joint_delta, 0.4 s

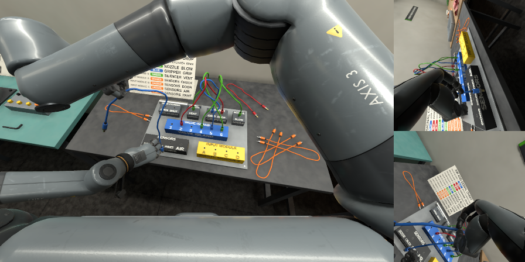R joints 118 4 -88 84 80 -95 94, 470 211 391, 1 -35 -94, 100 2 1, 0, tips 17 35 108, 24 51 109, 6 45 63, -14 42 56. L joints 33 89 -94 129 -58 -32 70, 398 194 139, 66 18 -73, -33 94 -6, 24, tips 17 -27 123, 25 -67 124, 6 -67 124, -14 -67 121. Torso joints 775. Base. Head 0 57. Camera 120 0 716, 54 0 -84, 0 -100 0

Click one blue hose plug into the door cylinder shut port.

R500500500500500500500501t501508496i500494496m500500500r500500500 L500500500500499500501501t500501500i500500500m500500500r500500500 B500500500
